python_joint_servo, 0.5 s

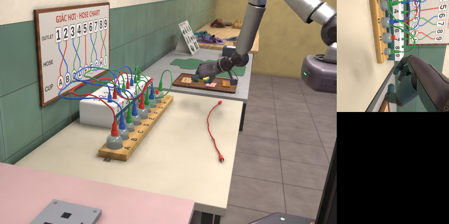R joints 24 60 -3 108 -15 -48 -48, 566 -238 115, 36 -60 -71, 90 43 8, 15, tips 18 26 106, 17 68 108, 6 44 74, -10 40 66, -21 39 59. Torso joints 794. Base. Camera 368 1385 566, 19 -92 -35, -97 -23 6
arm.servo_j([0.426, 1.042, -0.058, 1.891, -0.257, -0.833, -0.833])
arm.gripper.move(0.015)
arm.move_thumb(0.018, 0.026, 0.106)
arm.move_index(0.017, 0.068, 0.108)
arm.move_middle(0.006, 0.044, 0.074)
arm.move_ring(-0.010, 0.040, 0.066)
arm.move_little(-0.021, 0.039, 0.059)
torso.move(0.794)
base.move(0.000, 0.000, 0.000)

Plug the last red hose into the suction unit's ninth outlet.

arm.servo_j([0.297, 1.029, -0.161, 1.977, 0.365, -0.821, -0.934])
arm.move_thumb(0.018, 0.026, 0.107)
arm.move_middle(0.006, 0.044, 0.073)
arm.move_little(-0.021, 0.040, 0.059)
